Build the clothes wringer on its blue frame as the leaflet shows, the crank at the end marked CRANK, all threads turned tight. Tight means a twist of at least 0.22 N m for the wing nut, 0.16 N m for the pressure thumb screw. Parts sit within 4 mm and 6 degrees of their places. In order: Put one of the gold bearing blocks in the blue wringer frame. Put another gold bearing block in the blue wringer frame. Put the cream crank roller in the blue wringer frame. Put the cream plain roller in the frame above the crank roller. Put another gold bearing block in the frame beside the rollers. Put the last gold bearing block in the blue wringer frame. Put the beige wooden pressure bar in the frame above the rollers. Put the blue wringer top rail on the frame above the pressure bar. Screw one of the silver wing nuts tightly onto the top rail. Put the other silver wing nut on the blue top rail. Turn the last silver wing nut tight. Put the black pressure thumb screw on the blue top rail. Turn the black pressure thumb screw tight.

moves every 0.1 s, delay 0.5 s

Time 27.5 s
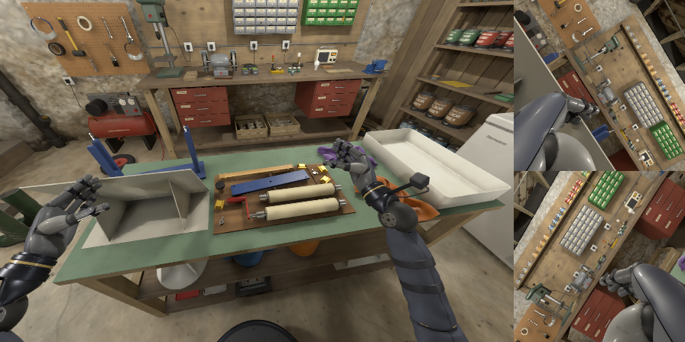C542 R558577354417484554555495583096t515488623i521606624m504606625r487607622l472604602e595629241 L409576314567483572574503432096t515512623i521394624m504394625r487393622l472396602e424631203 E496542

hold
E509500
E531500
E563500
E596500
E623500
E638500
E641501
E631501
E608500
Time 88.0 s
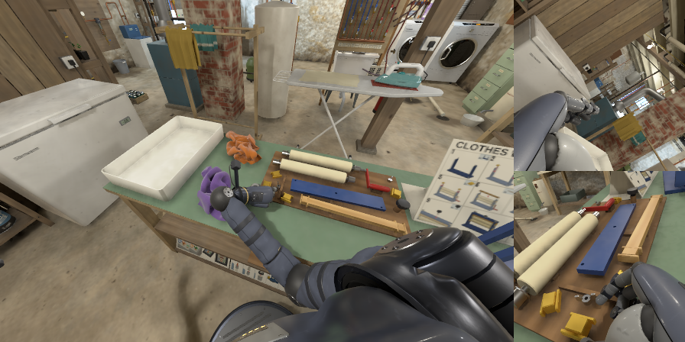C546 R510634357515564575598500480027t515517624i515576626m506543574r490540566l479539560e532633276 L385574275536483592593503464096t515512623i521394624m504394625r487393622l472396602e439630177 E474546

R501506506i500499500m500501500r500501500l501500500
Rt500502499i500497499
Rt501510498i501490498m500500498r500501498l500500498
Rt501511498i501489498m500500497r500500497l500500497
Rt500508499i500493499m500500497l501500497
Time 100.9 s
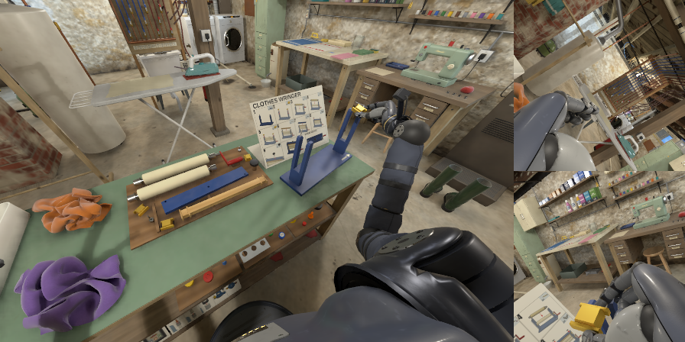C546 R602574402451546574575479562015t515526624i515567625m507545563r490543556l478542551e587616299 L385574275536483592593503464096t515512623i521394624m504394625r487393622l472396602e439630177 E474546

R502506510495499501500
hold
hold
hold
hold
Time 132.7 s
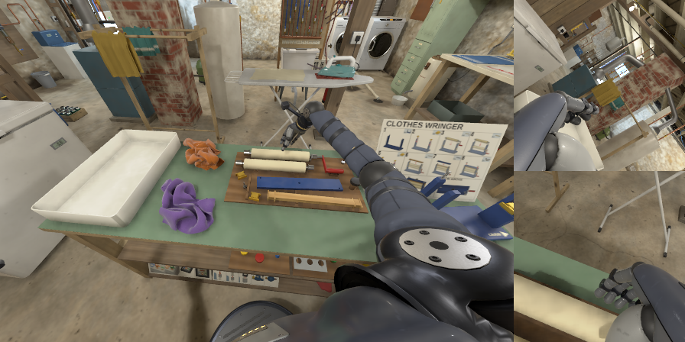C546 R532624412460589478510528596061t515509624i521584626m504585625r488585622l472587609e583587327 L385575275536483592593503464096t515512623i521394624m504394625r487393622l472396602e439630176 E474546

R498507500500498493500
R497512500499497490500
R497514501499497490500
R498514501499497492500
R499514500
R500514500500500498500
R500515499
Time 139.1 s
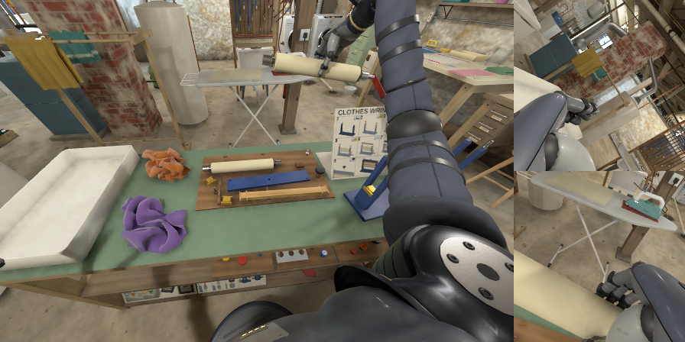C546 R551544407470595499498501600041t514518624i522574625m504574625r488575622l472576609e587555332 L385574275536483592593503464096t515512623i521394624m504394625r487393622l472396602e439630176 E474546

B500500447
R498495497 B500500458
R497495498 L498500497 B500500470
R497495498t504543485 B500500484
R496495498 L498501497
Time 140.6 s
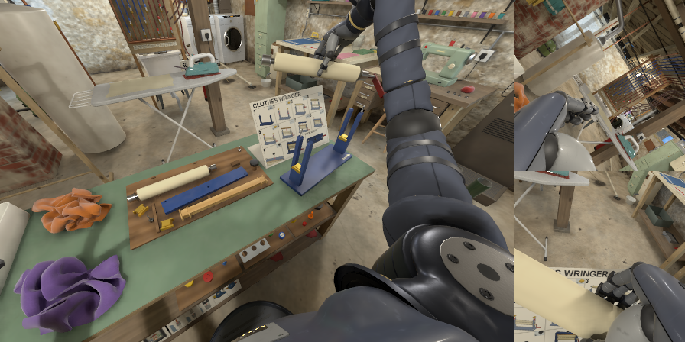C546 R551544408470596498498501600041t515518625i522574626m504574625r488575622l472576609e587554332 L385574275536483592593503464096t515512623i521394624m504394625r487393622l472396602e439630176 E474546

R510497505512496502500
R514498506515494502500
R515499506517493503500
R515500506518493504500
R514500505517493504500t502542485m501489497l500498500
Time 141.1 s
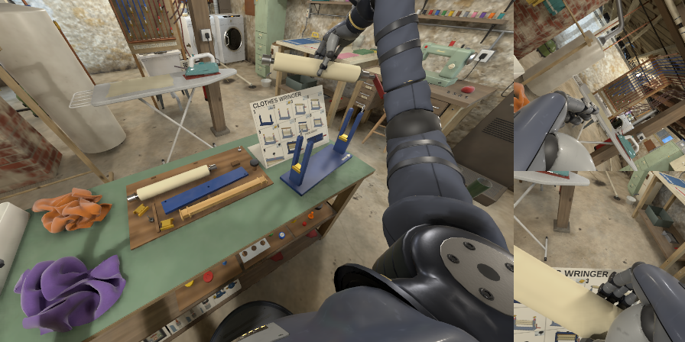C546 R551543408470595501496497600041t516518625i520575626m504574625r488574622l472574609e588555331 L385575275536483592593503464096t515512623i521394624m504394625r487393622l472396602e439630176 E474546

R515501504517493504500
R515503504517493504500
R516505503517493504500t502541486i500478494m500490497r501495499
R516505502517493505500
R516505500517493505500
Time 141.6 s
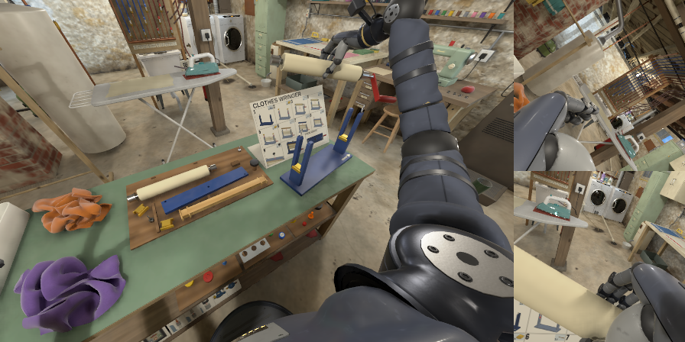C546 R558545414462589525485467593041t516517625i520574626m504573626r487573622l472574609e600565323 L385574275536483592593503464096t515512623i521394624m504394625r487393622l472396602e438630176 E474546

R515506496517493505500
R514507491517493505500
R513507486516493506500
R513508481516493506500
R512509477517493506500
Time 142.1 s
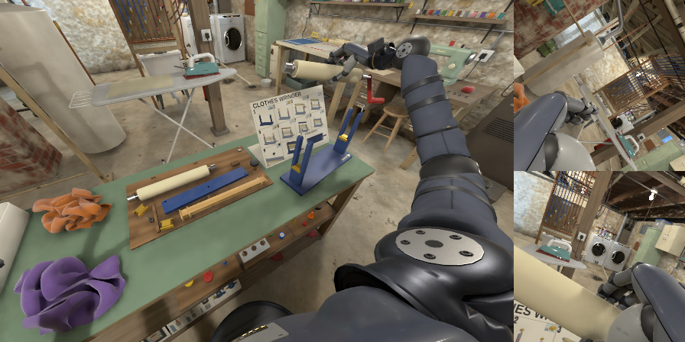C546 R566550417450574545478439576041t516517625i520574625m504573625r488573622l472574610e608574312 L385574275536483592593503464096t515512623i521394624m504394625r487393622l472396602e438630176 E474546

R511511473517493505500
R510512470516492505500t501541486i501480495
R508518470516492506500
R505523474515492506500
R500525484511494504500
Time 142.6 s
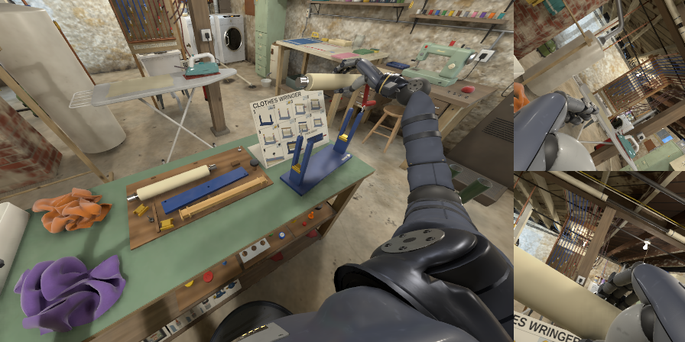C546 R573557411437552558478416550041t516516625i520573625m504573625r488573622l472573609e604594305 L385574275536483592593503464096t515512623i521394624m504394625r487393622l472396602e438630176 E474546

R496520494506496501500m501493498r500496499
R495510498503498500500
hold
hold
hold
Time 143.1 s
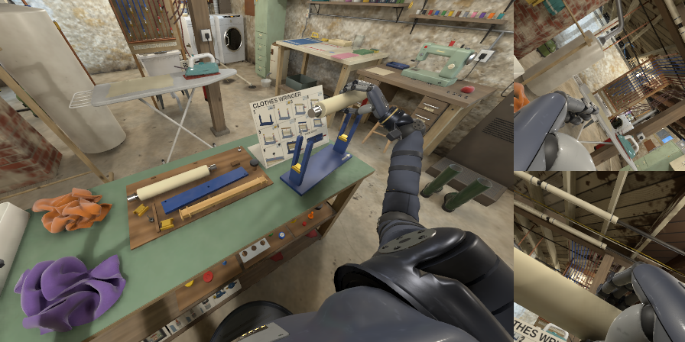C546 R577568399426528561483404524041t515516625i521572625m504572625r488572621l472573609e592612300 L385574275536483592593503464096t515512623i521394624m504394625r487393622l472396602e438630176 E474546

hold
hold
R499502499501501498500
R498509499502503496500
R498516499e498506493
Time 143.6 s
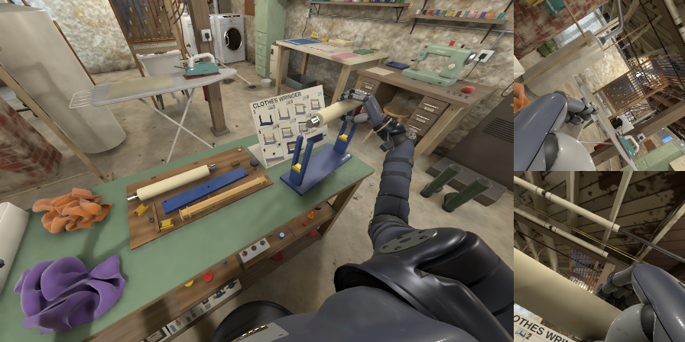C546 R576572399425527560483404521041t516515625i522572625m505572625r488572621l472573609e590613300 L385574275536483592593503464096t515512623i521394624m504394625r487393622l472396602e438630176 E474546

R499519498
R500518498
R500514498
R500510498
R499511498t500542486i499482496m500493498l501498500
R500516498
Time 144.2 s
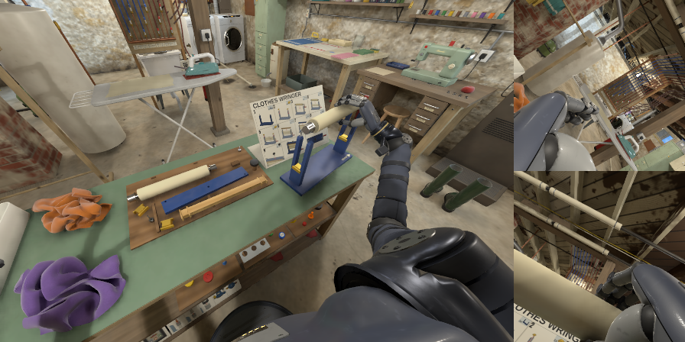C546 R576579399427528563481404520042t516515625i522572625m505572625r488572621l472573609e588615298 L385574275536483592593503464096t515512623i521394624m504394625r487393622l472396602e439630176 E474546

R500522498500500499500
R500528499i499482495l500499500
R500530499t501541486i499483495
R500530499t501541487m500494498
R501528499
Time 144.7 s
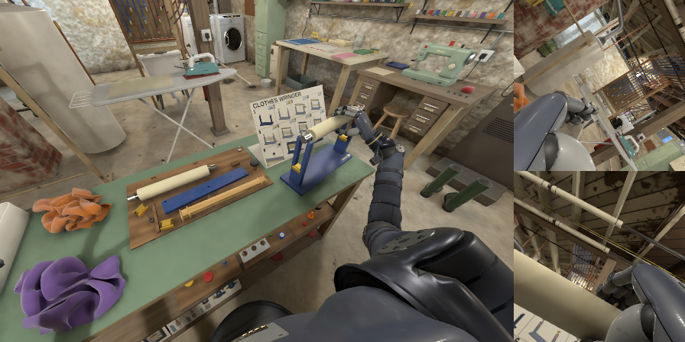C546 R576588399427528563481404520042t515515625i521572626m505572625r488572621l473573609e586618298 L385574275536483592593503464096t515512623i521394624m504394625r487393622l472396602e439630176 E474546

R501527499t501542486m500493498
R500524499t501543485i500482495
R501519499
R501512499t502544484
hold
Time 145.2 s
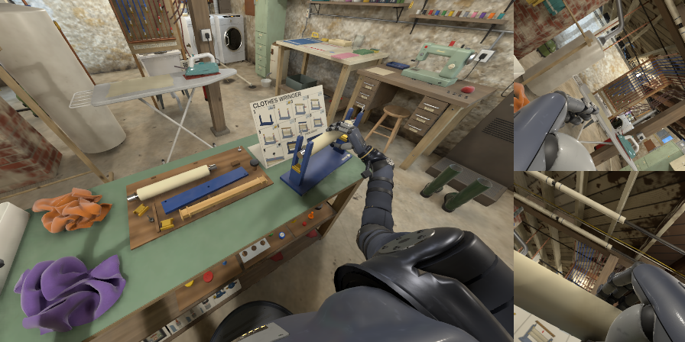C546 R576606399427528563480404520042t515515625i521572625m505572625r488572621l473573610e582620297 L385574275536483592593503464096t515512623i521394624m504394625r487393622l472396602e439630176 E474546

R500500499
R500500499t501545483i499479494m500491497
Rt501545483r500495499
R500498499t502546482i499478494
hold
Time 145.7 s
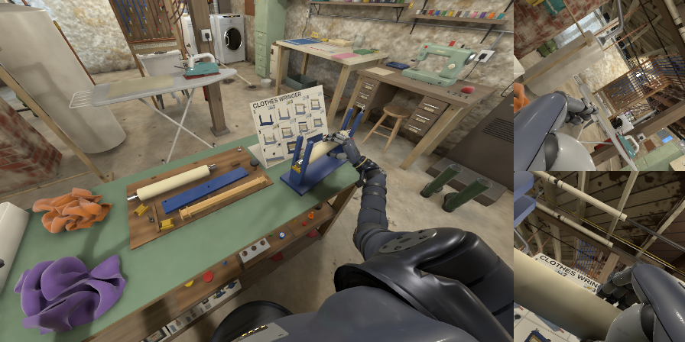C546 R576615399428528563480404520041t515516624i521573625m505572625r488572621l473573610e581620298 L385574275536483592593503464096t515512623i521394624m504394625r487393622l472396602e439630176 E474546

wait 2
Rt501540487i500481495m500492498
R500501500t500517497i500492499m500496499r500498500l500499500
Rt500499500i500501500m500501500r500501500l500501500
R500501499t500498500i500502500m500502500r500502500l500502500
Rt500497500i500503500m500503500r500503500l500504500
Rt500497500i500503500m500504500r500504500l500505500
Rt500491500i500510500m500510500r500510500l500510500
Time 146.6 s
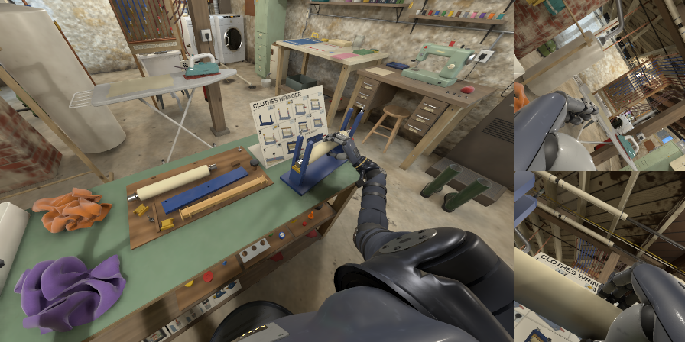C546 R576615399428528563480404520041t515517624i521573625m504573625r487573621l472574610e581620298 L385574275536483592593503464096t515512623i521394624m504394625r487393622l472396602e439630176 E474546

R501500499t500493500i500511500m500510500r500510500l500510500
R509497493t500496500i500507500m500507500
R517493485t500501500i500501500m500502500r500502500
R521489480i500498500
R518484480499499499500
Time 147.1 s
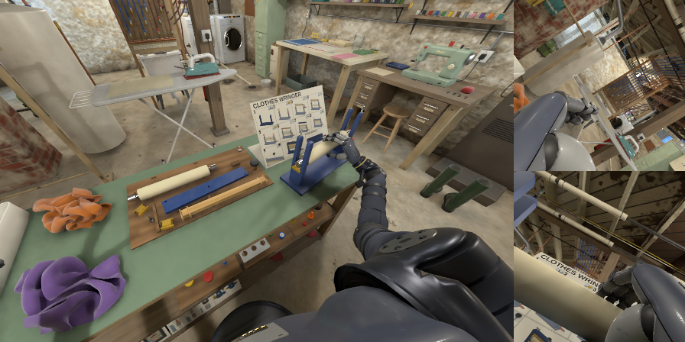C546 R576616399428528563480404520050t516512624i521578625m504577625r487577622l472578610e581620298 L385574275536483592593503464096t515512623i521394624m504394625r487393622l472396602e439630176 E474546

R504472484497497496500
R488459489495494492500
R475453495494493490500
R469453499494493490500e520486502
R466456502494494490500
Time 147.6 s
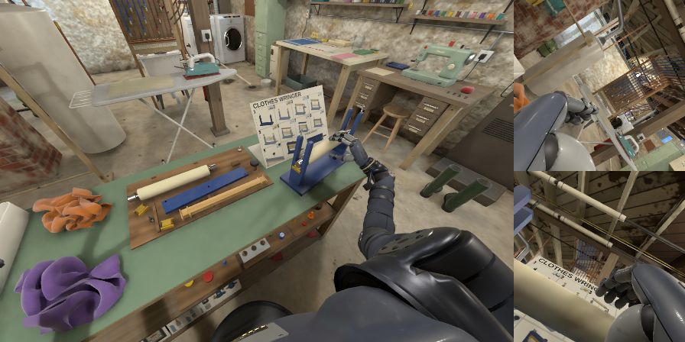C546 R583612393428529563480404520062t515508624i521585626m504585625r487585622l472587610e585621293 L385574275536483592593503464096t515512623i521394624m504394625r487393622l472396602e439630177 E474546

R464458503494495489500
R460461502494495489500
R456465502494496490500
R452471501494497491500
R450476500494498492500
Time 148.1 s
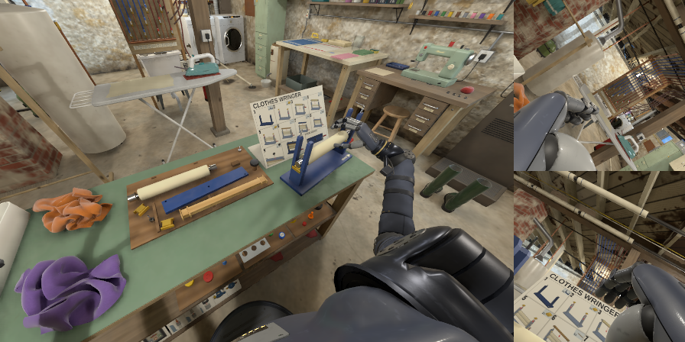C546 R573591388428546551462411527061t515509624i521585626m504585625r487585622l472587610e595615292 L385574275536483592593503464096t515512623i521394624m504394625r487393622l472396602e439630177 E474546

R448483499494499493500
R446490499494499494500
R445496498495500495500
R446501497495501496500
R446506496495501498500
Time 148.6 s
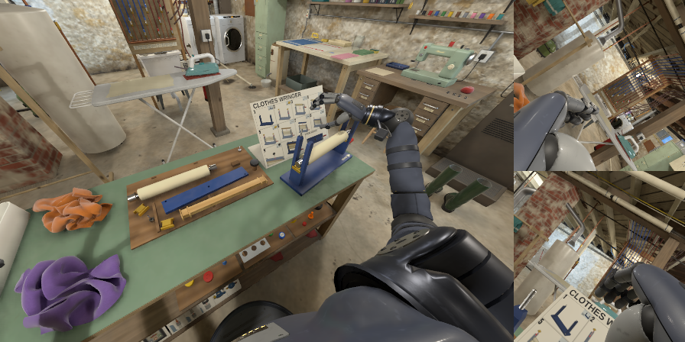C546 R550573389435566539444424533061t515509624i521585626m504585625r487585622l472587610e602603301 L385574275536483592593503464096t515512623i521394624m504394625r487393622l472396602e439630176 E474546

R446509495495501499500
R446512495495501499500
R447513495494501499500
R447515494493502500500
R448516493493503500500
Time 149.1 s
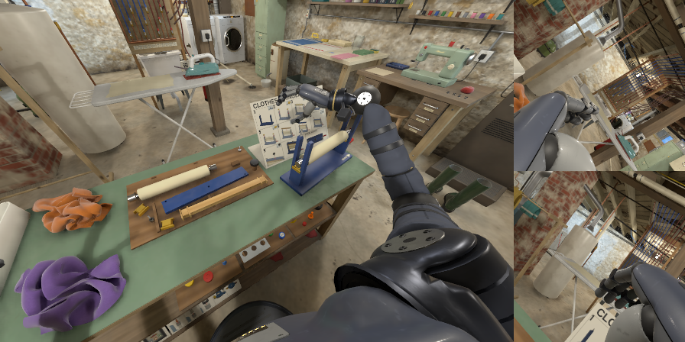C546 R521571387443576531436435541061t515509624i521585626m504585625r487585622l472587610e599595311 L385574275536483592593503464096t515512623i521394624m504394625r487393622l472396602e439630176 E474546

R449517492493503500500
R449518492492503500500
R450520492492503501500
R450521491491503501500
R451521491491503501500
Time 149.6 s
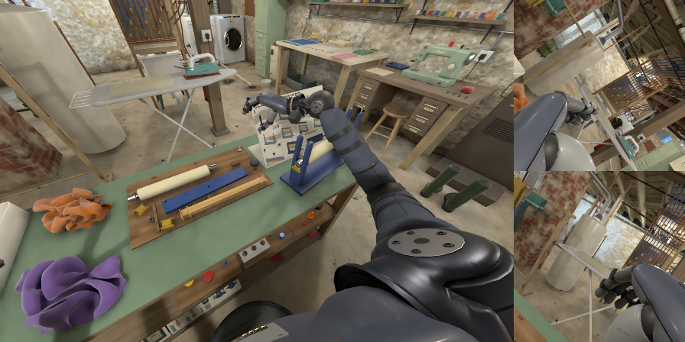C546 R492578384445580523436442550061t515509624i521585626m504585625r487585622l472587610e584599320 L385574275536483592593503464096t515512623i521394624m504394625r487393622l472396602e439630176 E474546

R452522491491503502500
R453523490491503502500
R453524490490504502500
R453525490490504503500
R454527490490503503500
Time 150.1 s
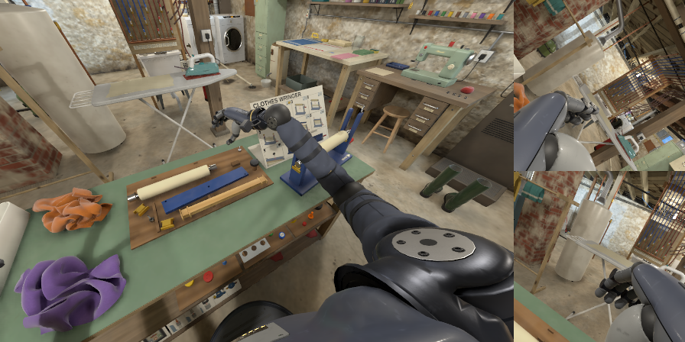C546 R465589379445583512439451562061t515509624i521585626m504585625r487585622l472587610e562605323 L385574275536483592593503464096t515512623i521394624m504394625r487393622l472396602e439630176 E474546

R455529490491503502500e467503492
R456529491491503502500e476495499
R460532492491503503500e479494500
R465533493492503503500e477499494
R476531495495502501500
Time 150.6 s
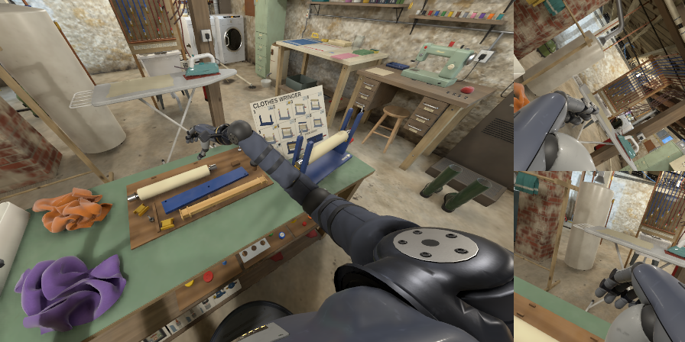C546 R439602373442581500445461574061t515509624i521585626m504585625r487585622l472587610e540610319 L385574275536483592593503464096t515512623i521394624m504394625r487393622l472396602e439630176 E474546

R487524497498501501500
R496514499
hold
hold
hold
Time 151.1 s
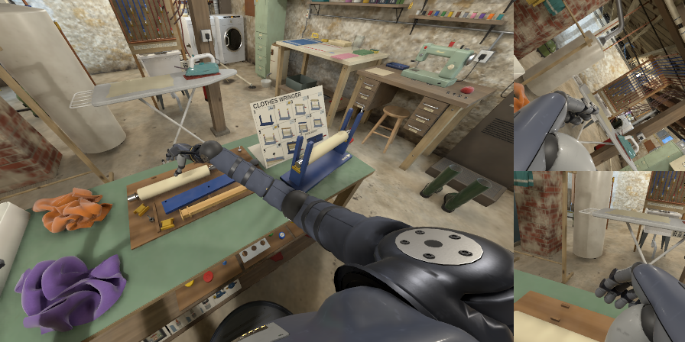C546 R417619368439578490450472582061t515509624i521585626m504585625r487585622l472587610e527609317 L385575275536483592593503464096t515512623i521394624m504394625r487393622l472396602e439630176 E474546

hold
hold
R501500501
R501501502
R501501502
hold
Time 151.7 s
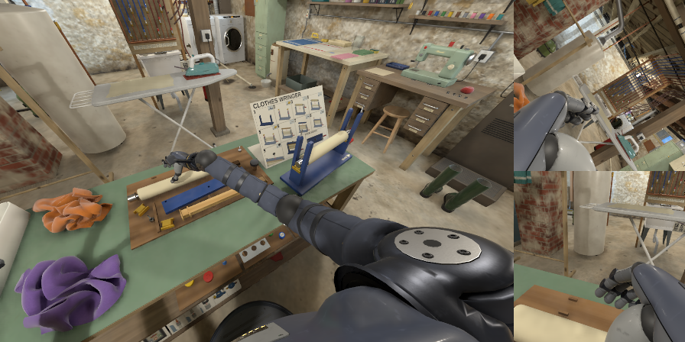C546 R415624368438578490451472582061t515509624i521585626m504585625r487585622l472587610e527610316 L385575275536483592593503464096t515512623i521394624m504394625r487393622l472396602e439630176 E474546

hold
hold
R499508499499501500500
R498517498
R498520497
R499517499
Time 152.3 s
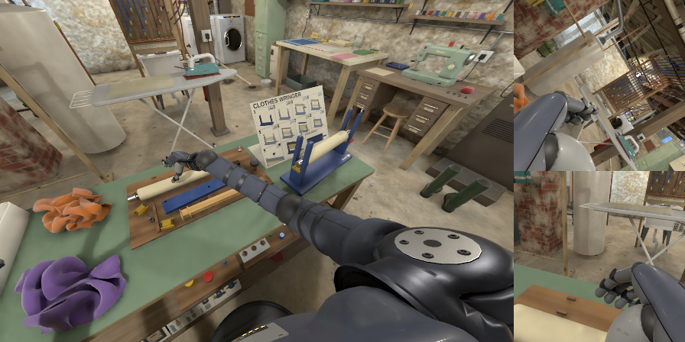C546 R415624368438578490451472582061t515509624i521585626m504585625r487585622l472587610e527610316 L385575275536483592593503464096t515512623i521394624m504394625r487393622l472396602e439630176 E474546

R500516500
R501516500t500504500i500496500m500496500r500496500l500497500
R500515500t500512500i500489500m500488500r500488500l500489500
R500514500i500489500m500488500r500488500
R500508500t500511500i500488500m500488500r500488500l500491499
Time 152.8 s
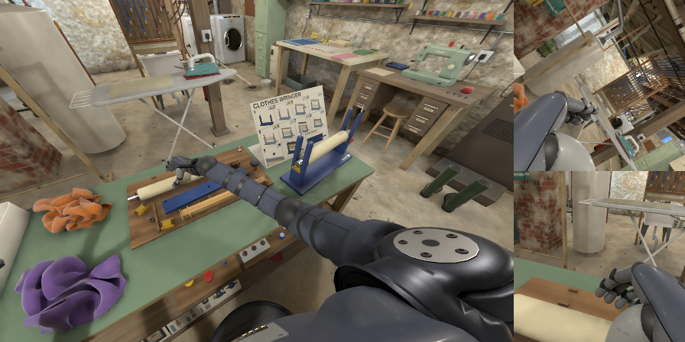C546 R415632368438578489451473583061t515509624i521585626m504585625r487585622l472587610e526612314 L385575275536483592593503464096t515512623i521394624m504394625r487393622l472396602e439630176 E474546

Rt500506499i500497499m500500499r500498500l500497499
Rt501524494i500488497m500497498
Rt503541486i499479494m500492496
Rt504544483i499475493m500489496r500499499
Rt504544482i499471492m501485496r501493498l500499500
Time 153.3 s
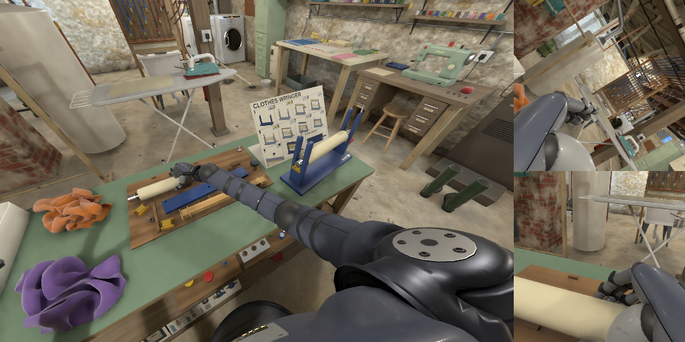C546 R415639368438578489452472583045t516516625i521577626m504575626r487573622l472576609e526613312 L385575275536483592593503464096t515512623i521394624m504394625r487393622l472396602e439630177 E474546

Rt504544482i500470492m501484496l500496500
hold
R500498500l500496500
R500489500
R500477500
R501465500t504546481m500486496r500496499l501498500
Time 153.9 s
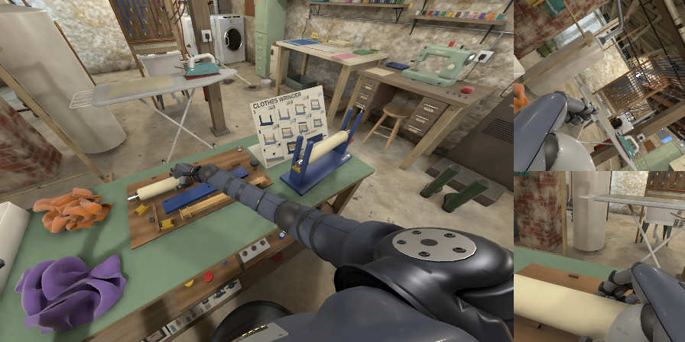C546 R415639367438578489451473583042t516520624i521577625m504576625r487572621l472575609e526613312 L385575275536483592593503464096t515512623i521394624m504394625r487393622l472396602e439630177 E474546

R506458500i499473492m500487496
R518457502500501500500t504545482i499474493
R529457504e524494515
R538461505499501500500t504544483m501488496e534492518
R544465505499501499500e536492515
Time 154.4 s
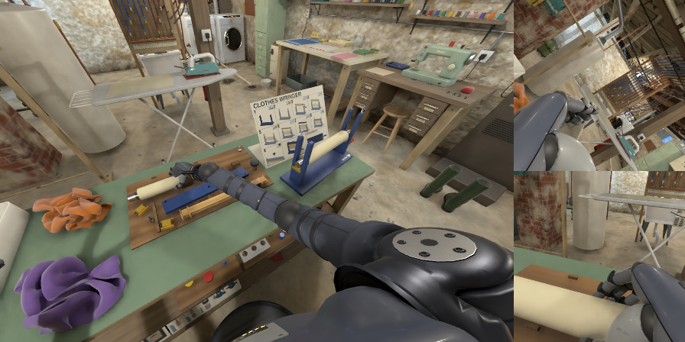C546 R415634367438578489451473583042t516518625i522575625m504574625r488571621l472572609e527612313 L385575275536483592593503464096t515512623i521394624m504394625r487393622l472396602e439629176 E474546

R547468506499502499500e537494511
R548471506t504543483i499475493e537494508
R549474507499501499500e538493507
R549475507499501499500t504543484e538491506
R550475508499501499500r500497500e538490505
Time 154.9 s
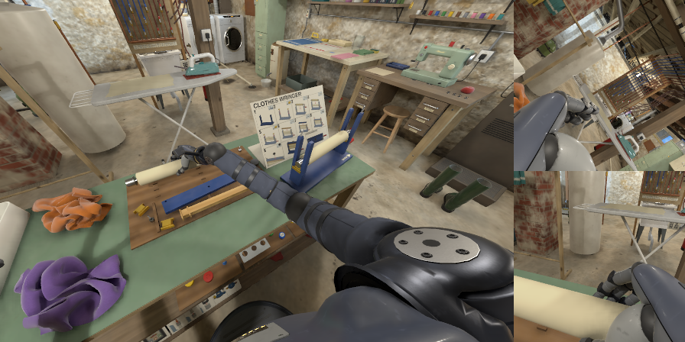C546 R428614369438578490453474584042t516518625i522575625m504574625r487571621l472571609e540609319 L385574275536483592593503464096t515512623i521394624m504394625r487393622l472396602e439629176 E474546

R550475509500501500500e538488503
R550476509500501500500e538486502
R550476510499501499500r501496499
R550477511
R550477511
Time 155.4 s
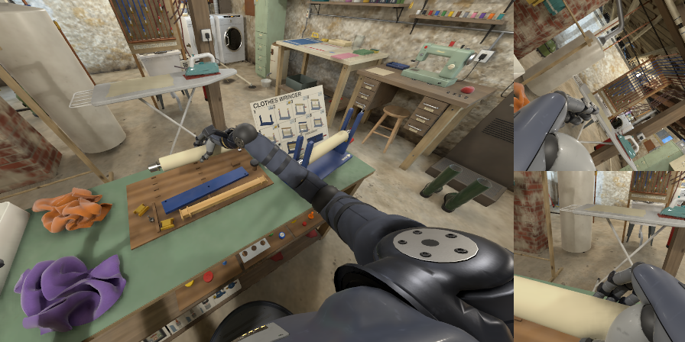C546 R454601373439579491455476586042t516518625i522575625m504574625r487571621l472571609e559606322 L385574275536483592593503464096t515512623i521394624m504394625r487393622l472396602e439630176 E474546

R550478512
R549478512
R549479512
R550479512
R550480512500499500500
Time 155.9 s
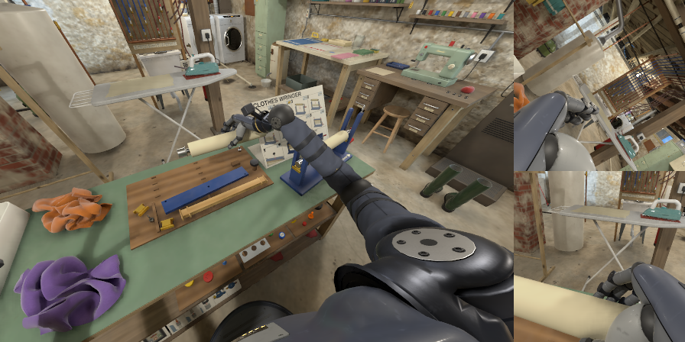C546 R480590379439579491457477587042t516518625i522575625m504574625r488570622l472571609e579598322 L385574275536483592593503464096t515512623i521394624m504394625r487393622l472396602e439630176 E474546

R550480511
R551481510501498500500
R551482509501497500500
R551483508500497500500
R551483508500496500500
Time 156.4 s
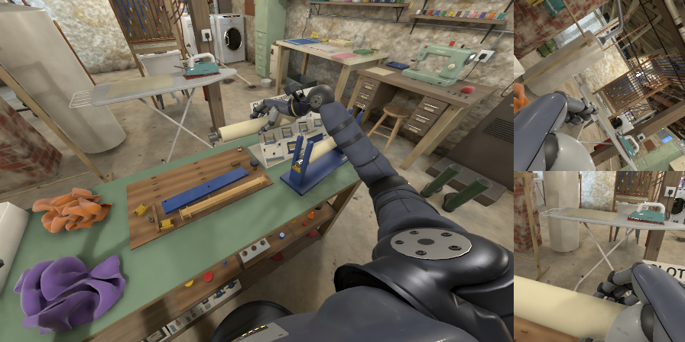C546 R507580385439579491457477587042t516518625i522575625m504574625r488570622l472571609e594590318 L385574275536483592593503464096t515512623i521394624m504394625r487393622l472396602e439630176 E474546

R552484506501495500500
R552485505501495500500
R552488504501494500500
R552489504501494501500
R551495505501493501500e502479504
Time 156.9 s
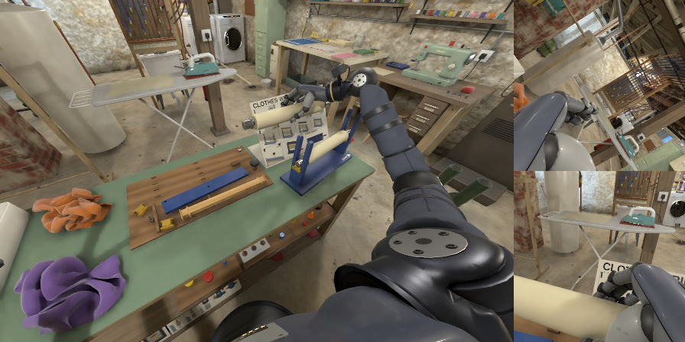C546 R534572391439578488453476585042t516518625i522575625m504574625r488570622l472571609e602583315 L385574275536483592593503464096t515512623i521394624m504394625r487393622l472396602e439630176 E474546

R547501506501494500500
R531509506501496499500
R514513505501497499500
R503509503
R500501500
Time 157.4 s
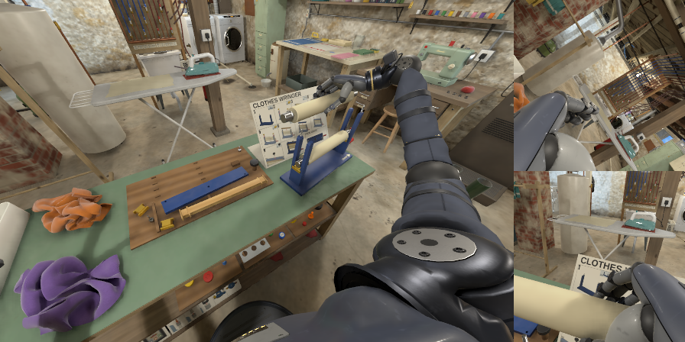C546 R562566394439577483444473579042t516518625i522575625m504574625r488570622l472571609e604574317 L385574275536483592593503464096t515512623i521394624m504394625r487393622l472396602e439629176 E474546

Rt505543484m501488497r500496499l502499500
hold
hold
hold
hold
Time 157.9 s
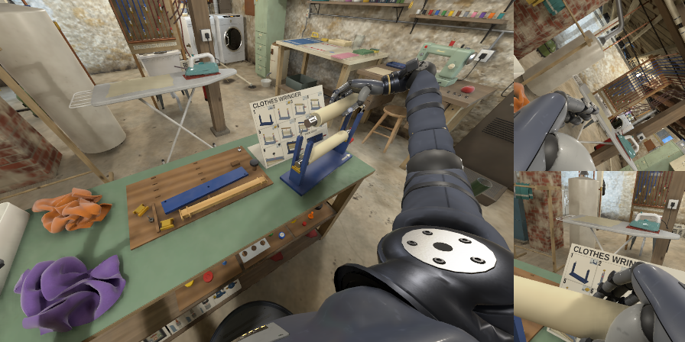C546 R574572397440577480440472575042t516518625i522575625m504574625r488570622l472571609e602572319 L385574275536483592593503464096t515512623i521394624m504394625r487393622l472396602e439630176 E474546

R499496498
hold
R499496498t505542485i498476494m500489497l501500500
hold
hold
R500502497
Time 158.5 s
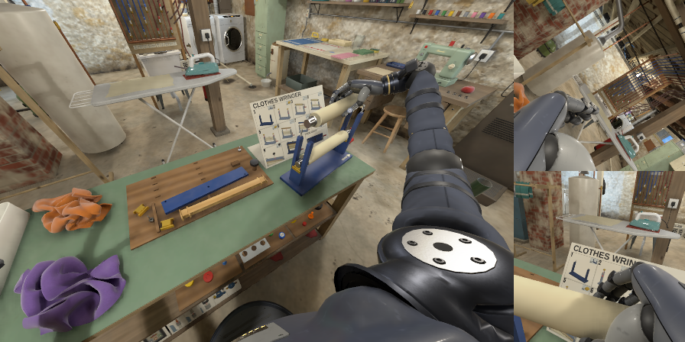C546 R574572397440578480440473575042t516518625i522575625m505574625r487570622l473571609e602572319 L385574275536483592593503464096t515512623i521394624m504394625r487393622l472396602e439630176 E474546

R500509497501499499500
R500516497t504542484l499500500
R500520498
R500519499
R500514499t503542484l499498500
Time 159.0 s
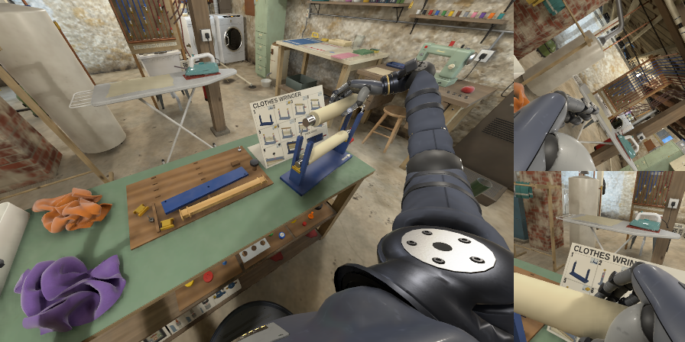C546 R574572397440578480440473575042t517518625i520576625m504574625r487570622l474572609e603572319 L385574275536483592593503464096t515512623i521394624m504394625r487393622l472396602e439630176 E474546

R500511499500500500500
R500512498
R500518498
R501524499
R501528500
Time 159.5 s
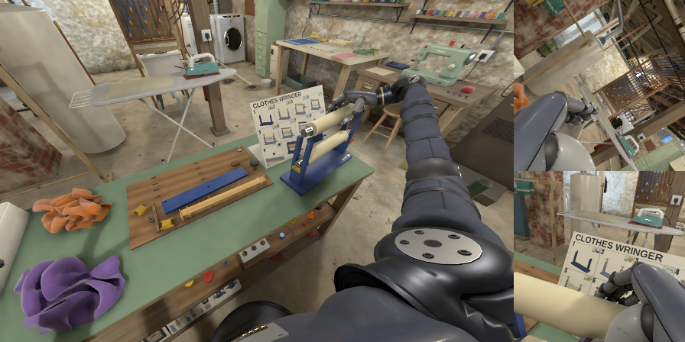C546 R573583396441578480439473574042t517518625i520576625m504574625r487570622l473572609e603577316 L385574275536483592593503464096t515512623i521394624m504394625r487393622l472396602e438630176 E474546

R500527499
R501520499t504541485l501498500
R501513499
hold
R501499499
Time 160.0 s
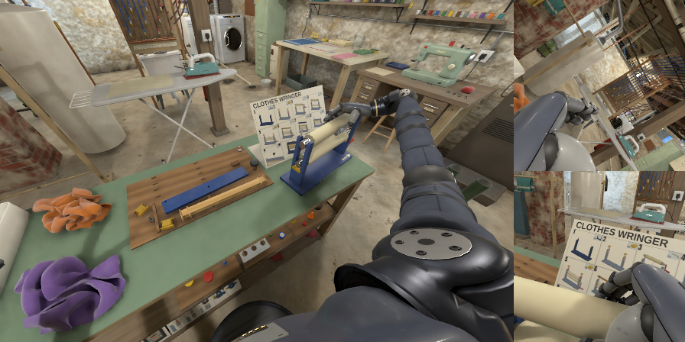C546 R574595396441578480439473574042t516518625i520576626m504574626r487570622l472571609e603582315 L385574275536483592593503464096t515512623i521394624m504394625r487393622l472396602e439630176 E474546

hold
hold
R500500499500500500500t501522495i500488498m501494498r500498500l501499500
Rt500499500i500499500m500499500r500499500l499500500
Rt500498500i500501500m500501500r500502500l500502500
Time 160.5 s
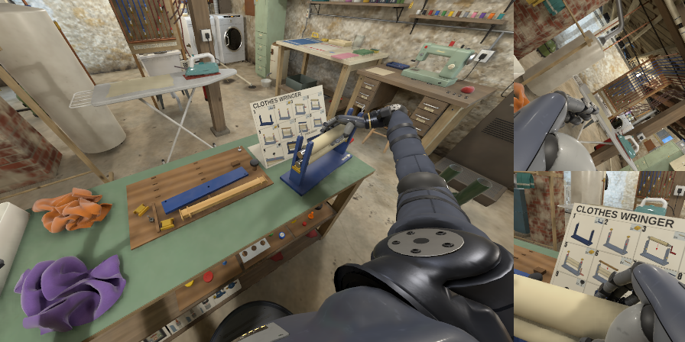C546 R574603396441578480439472574042t516518625i520576625m504574626r487570622l472571609e602585314 L385574275536483592593503464096t515512623i521394624m504394625r487393622l472396602e439630176 E474546

Rt500498500i500503500m500503500r500503500l500503500
Rt500498500i500504500m500504500r500504500l501505500
Rt500492500i500508500m500508500r500509500l501509500
Rt500490500i500511500m500510500r500513500l501511500
R500499501t499493500i501506500m500506500
R502489501t499498500i501500500
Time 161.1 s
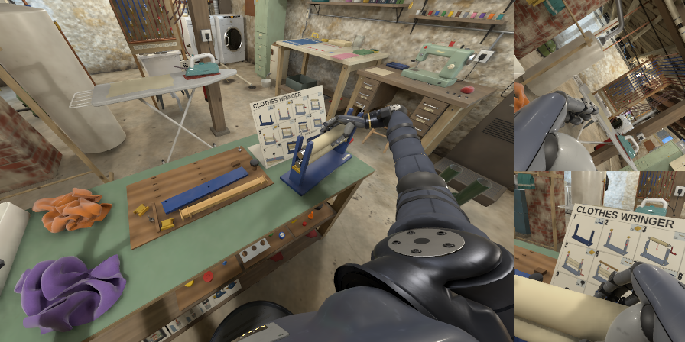C546 R574603396441578480439472574047t516515625i520578626m504576626r487572622l472572609e602585315 L385575275536483592593503464096t515512623i521394624m504394625r487393622l472396602e439630176 E474546

R505478501t500501500l500503500
R506473500l500503500
R504477499t500501500
R502486499
hold
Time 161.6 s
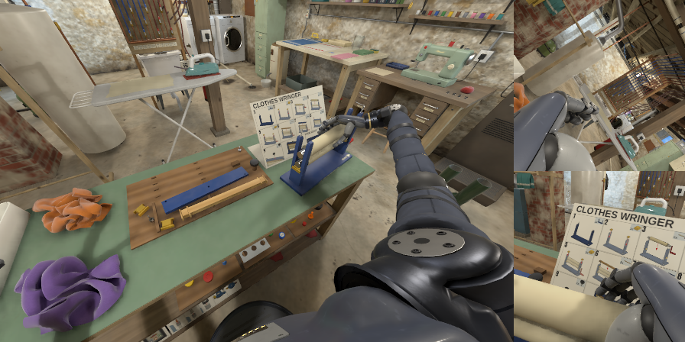C546 R574602397441578480439472574065t515506625i521587626m504585626r487586622l473585609e602584315 L385575275536483592593503464096t515512623i521394624m504394625r487393622l472396602e439630176 E474546

hold
hold
hold
R500500500
R500501501
